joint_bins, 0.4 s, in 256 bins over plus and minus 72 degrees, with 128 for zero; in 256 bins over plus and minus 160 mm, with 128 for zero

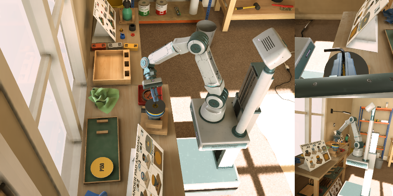R joints 30 22 6 115 43 88 -145, 423 2 229, -17 85 -51, 98 19 0, 5. Torso joints 480. Base. Camera 578 1077 1530, -6 -64 -77, -100 7 2

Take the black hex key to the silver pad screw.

128 128 128 129 129 127 127 0 128 128 128 128
